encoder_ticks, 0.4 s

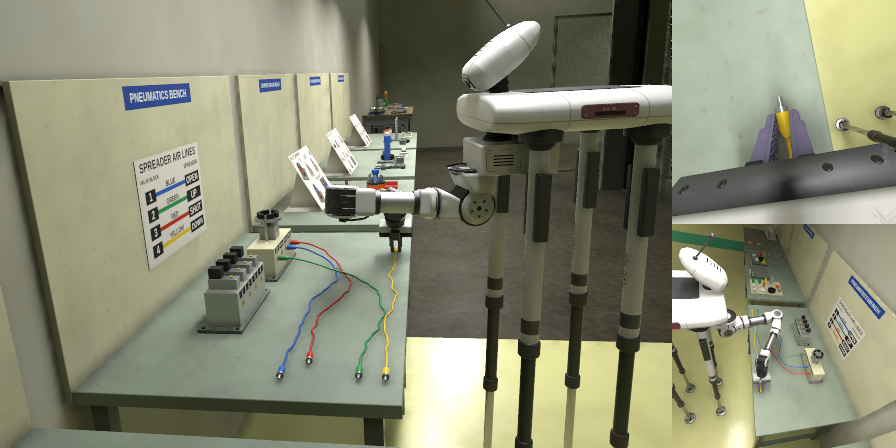R joints -10 96 100 136 -73 -57 -33, 409 -375 816, -5 -43 -90, -99 15 -1, 15. Torso joints 575. Base. Camera 622 1487 1420, 0 -97 -26, -100 2 -5
1935,3142,3182,3597,1219,1400,1676,15,575,0,0,2048

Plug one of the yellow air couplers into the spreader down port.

1926,3152,3162,3600,1196,1394,1680,0,575,0,0,2048
